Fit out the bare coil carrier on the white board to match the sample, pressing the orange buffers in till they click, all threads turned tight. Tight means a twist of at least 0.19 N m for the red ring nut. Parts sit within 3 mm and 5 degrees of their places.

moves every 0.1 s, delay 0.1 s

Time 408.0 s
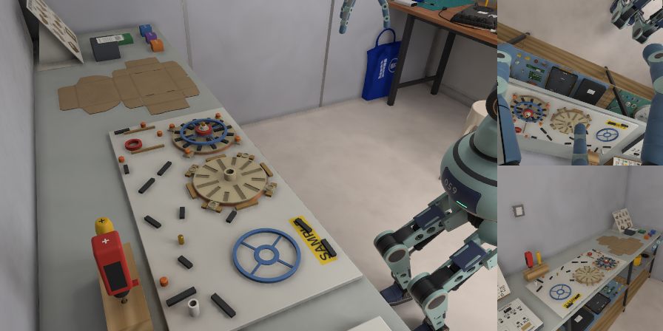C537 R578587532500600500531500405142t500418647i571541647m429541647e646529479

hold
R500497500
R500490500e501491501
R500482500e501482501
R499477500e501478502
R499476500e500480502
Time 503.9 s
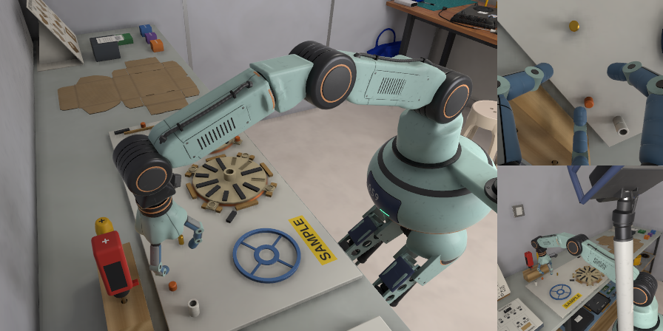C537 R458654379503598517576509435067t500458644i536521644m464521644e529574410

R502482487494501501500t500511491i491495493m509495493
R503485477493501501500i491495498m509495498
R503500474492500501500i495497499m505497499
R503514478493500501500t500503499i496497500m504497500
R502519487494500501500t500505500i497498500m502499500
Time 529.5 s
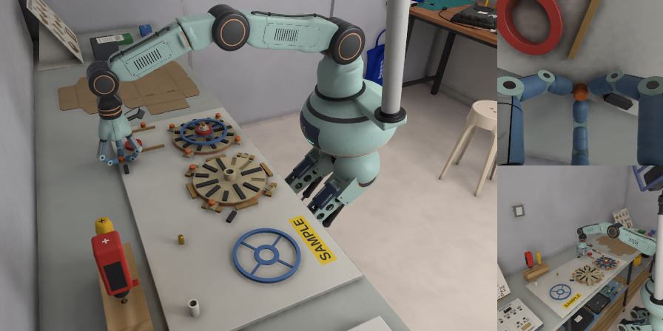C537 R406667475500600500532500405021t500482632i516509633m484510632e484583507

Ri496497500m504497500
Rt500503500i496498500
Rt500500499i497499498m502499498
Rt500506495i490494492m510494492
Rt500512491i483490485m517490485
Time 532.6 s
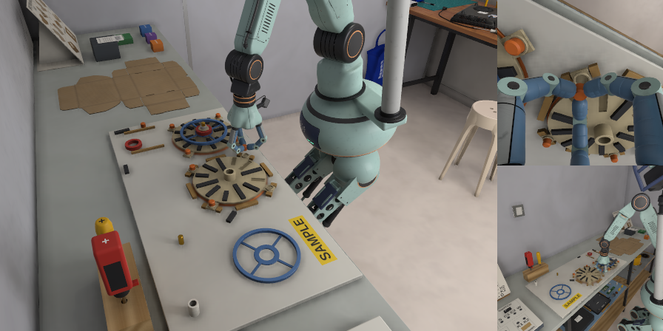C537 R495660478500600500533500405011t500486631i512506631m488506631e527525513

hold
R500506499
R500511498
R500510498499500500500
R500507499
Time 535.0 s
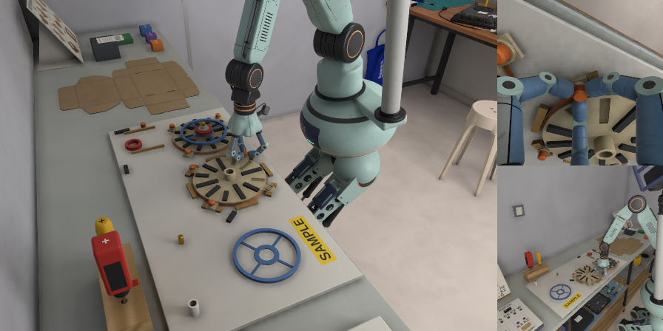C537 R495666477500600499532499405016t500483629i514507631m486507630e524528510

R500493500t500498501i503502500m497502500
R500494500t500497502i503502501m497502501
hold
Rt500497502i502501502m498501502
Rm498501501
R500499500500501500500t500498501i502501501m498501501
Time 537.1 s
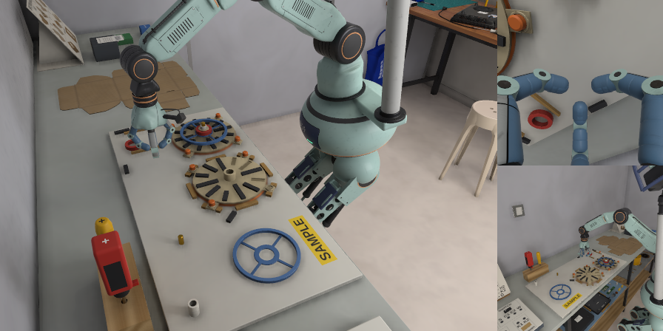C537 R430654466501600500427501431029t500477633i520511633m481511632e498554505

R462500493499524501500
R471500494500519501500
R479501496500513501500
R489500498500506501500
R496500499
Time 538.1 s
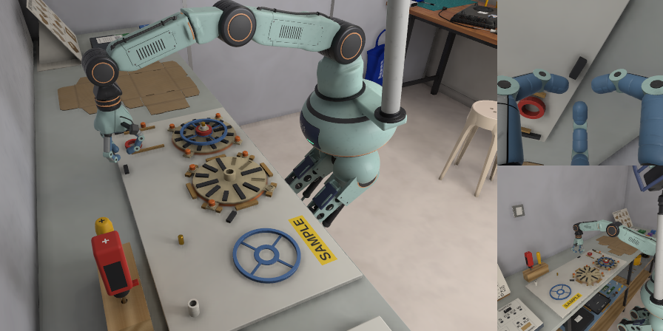C537 R411655463500600500406500465029t500477633i520511633m481511632e487578502

R499522499
R499519499
R500517500
R500512500
R500508500
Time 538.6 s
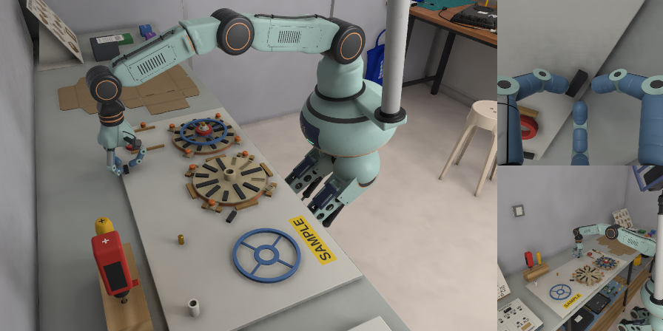C537 R410666463500600500406500465029t500477633i520511633m481511632e486584501

R500505500
R500503500
hold
Rt500506500i496498500m504498500
hold
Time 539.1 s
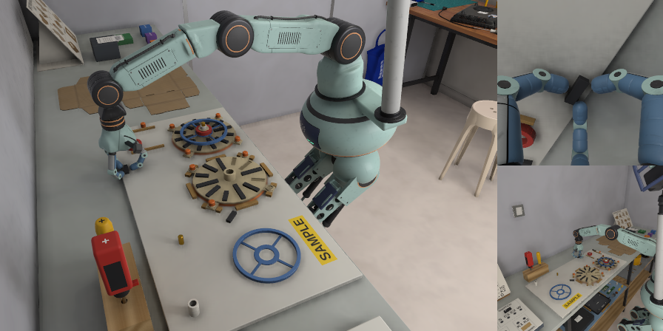C537 R411668463500600500406500465029t500477633i520511633m481511632e486585501

Ri496498500m504498500
Rt500504500i496498500m504498500
Rt500499500i499500500m501500500
Rt500501499i497498498m503498498
Rt500501498
Rt500503499i496498498m503497498
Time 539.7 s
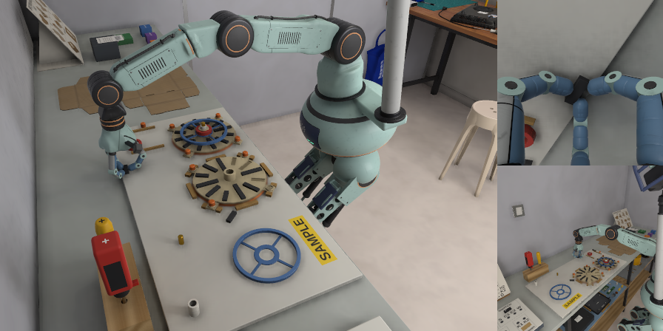C537 R411668463500600500406500465019t500483632i515509633m486509632e486585501

Rm502498499
Ri498498499
hold
R500499500
R502491500499502500500
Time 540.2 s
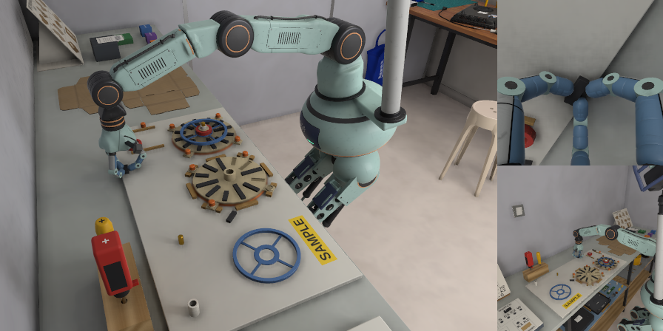C537 R411669463500600500406500465015t500483632i513508631m487508632e486585501

R506482501498504500500
R518477502497507500500
R532477503497509500500
R548482505497509500500
R559490507496509500500
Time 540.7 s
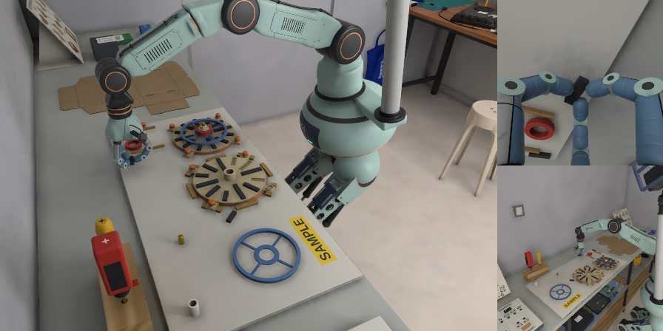C537 R421659464499600496403498476015t500483632i513508631m487508632e494559505

R563496508497509500500
R564499507497509500500t500503498i500497500m501498499
R565501507497509500500
R565501507497509499500
R563501508497510499500
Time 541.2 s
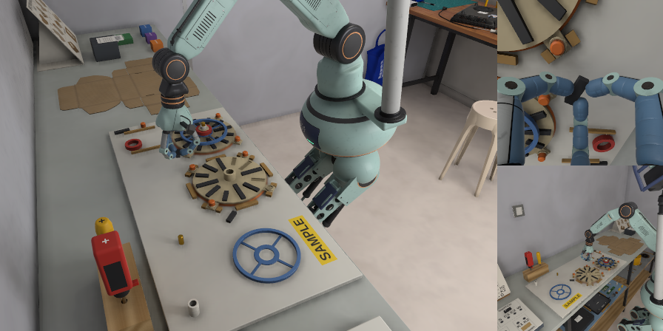C537 R451657466495599490401495491015t500483632i513508632m487508632e509538509

R557501507497509500500
R549500506497509500500
R541501505498509500500
R531504503498507500500
R520507501499504500500
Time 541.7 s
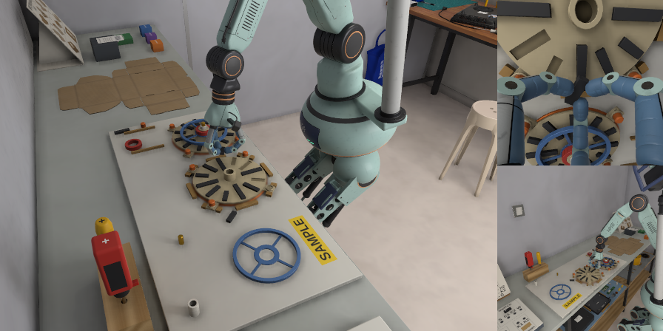C537 R480657470492599485401493509015t500484632i513508632m487508632e524526514

R509505501
R503502501
hold
R500500500
R500501499499500500500
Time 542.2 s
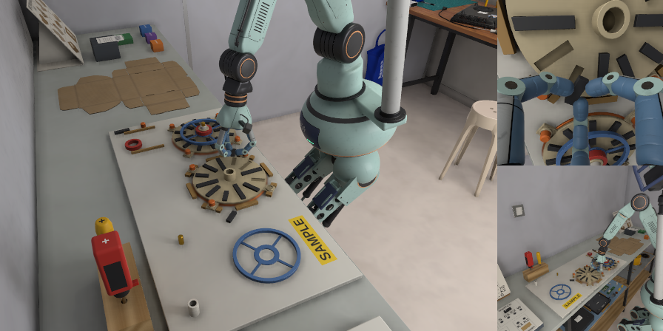C537 R486659470491598485401493513015t500484632i513508632m487508632e526525514

R500506499498501502500
R500511499498502503500
R500511499i499498499m500497500
R500509500499501501500
R500506501
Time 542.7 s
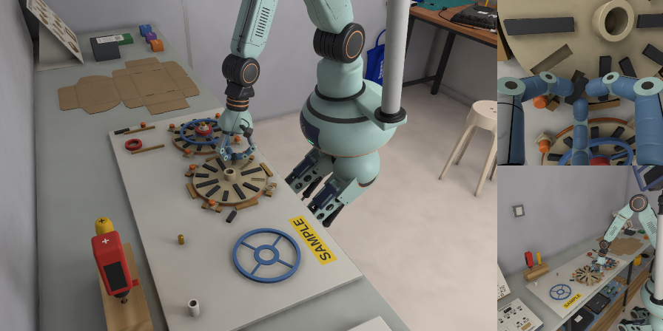C537 R486663469488598483402491515015t500484632i513508632m487508632e524527512

R500504501
R500503501t500502499i498498498m502498498
R501502501i498499499m502499499
Rt500501500i500499500m501500500
Rt500499500i501500500m499500500
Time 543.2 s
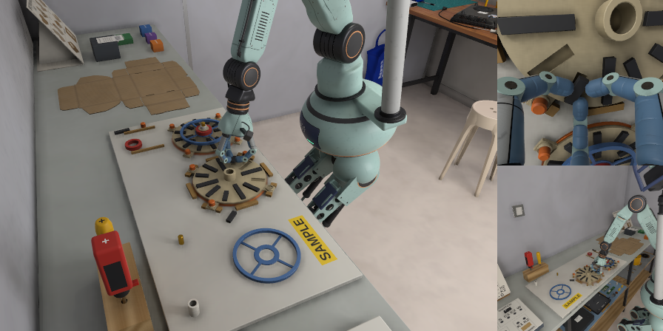C537 R486665470488598482402490515015t500483632i513508632m487508632e523528511

Rt500497500i503501500m496501500
Rt500496500i504502500m496501500
hold
Ri502501500
Rm498501500
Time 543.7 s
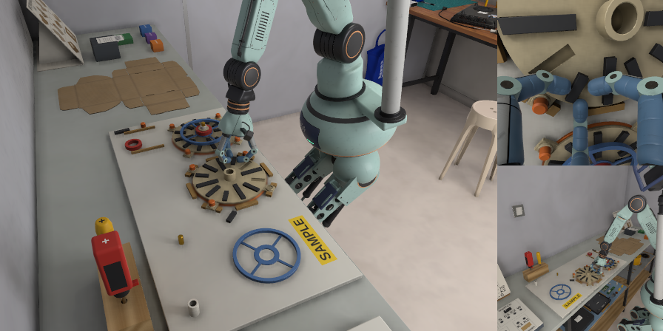C537 R486665470488598482402490515022t500480632i516510632m485509632e523528511

R500500500t500497500i502501500m496502500
R500497500m495502501
R500494500t500497500i502501500
R500495500t500500501m499500500
R500498500t500501500
Rt500501500m501500500
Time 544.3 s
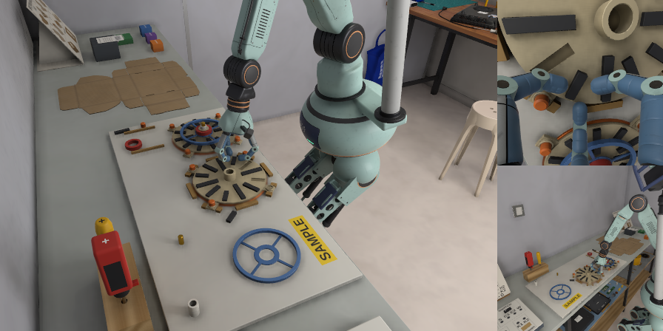C537 R486663470488598482402490515029t500476632i519511632m480511633e524527512

hold
R500498500t500494500i506503500m495503500
R500490500502500499500t500489504i516509510m485509510
R499481501503500498500t500481512i519511513m482510513
R492474506503501497500t500480513m485509511
R484469512504501497500i510506506m490506506
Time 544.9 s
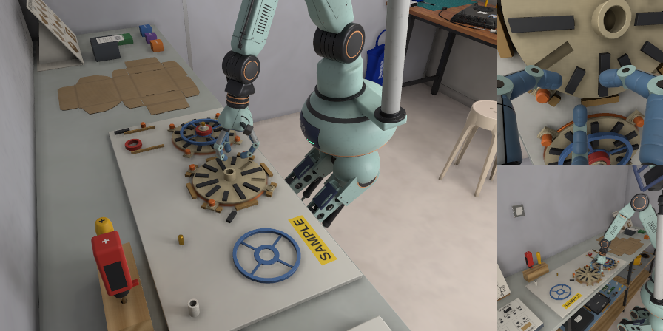C537 R486659470489598484402491515055t500467637i531518641m469518641e526525514

R472472521505501497500
R462478530505501496500
R456487535505501496500
R452494538505501497500
R451499539505500497500
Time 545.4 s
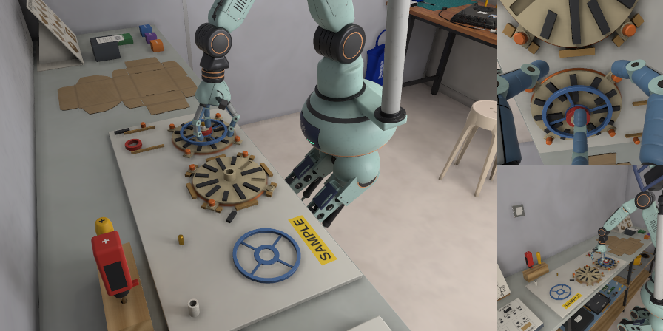C537 R470646483495600492401497516079t500452646i541524646m459524647e526523521

R451501538505500497500
R451501538506501497500
R452501538506501497500
R451501539505501497500
R453501537505501498500
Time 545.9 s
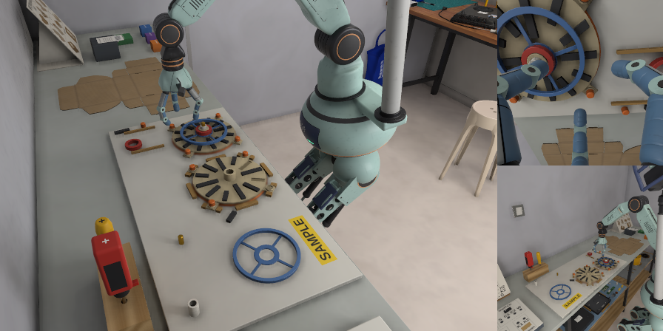C537 R444646505502600501402502517079t500452646i541524647m459524647e510532524

R455501536505501497500
R458502533505501497500
R464506528505501497500
R472509522505500498500
R481512515504500499500
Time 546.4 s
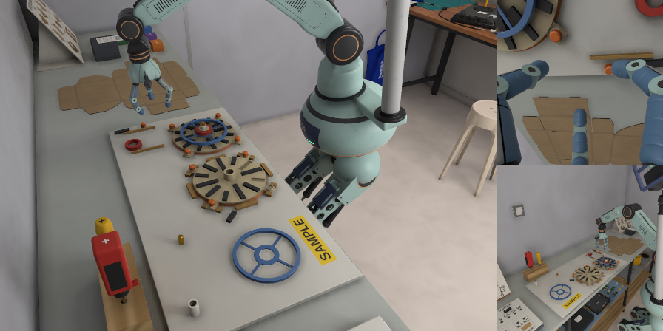C537 R421647524509599509402508520079t500452646i541524646m459524647e494548529

R489513508503500499500
R495508504
R498503501
hold
hold
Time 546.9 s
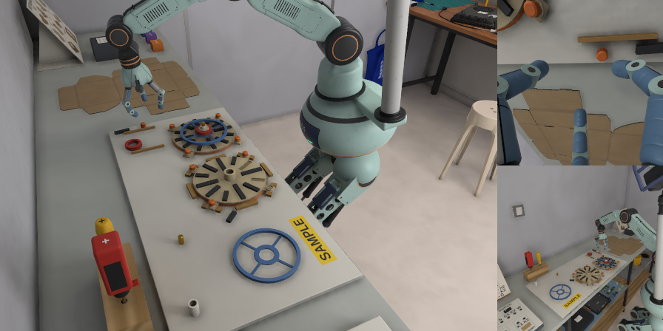C537 R416651528511598513402509520079t500452646i541524646m459524647e488556530

R500507500
R499515500
R499519500
R499518500
R500515500
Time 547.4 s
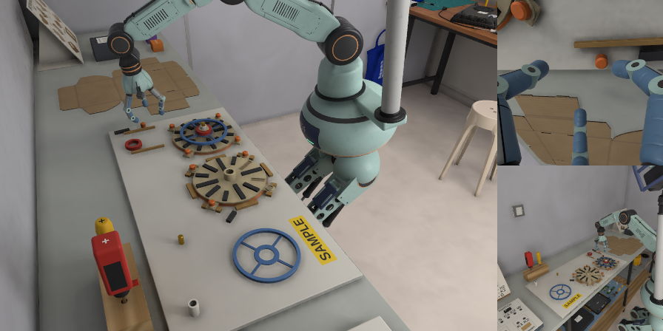C537 R415658528511598513402509520079t500452646i541524647m459524647e487559530

R500511500
R500507500
R500504500
R502502501
R504501502
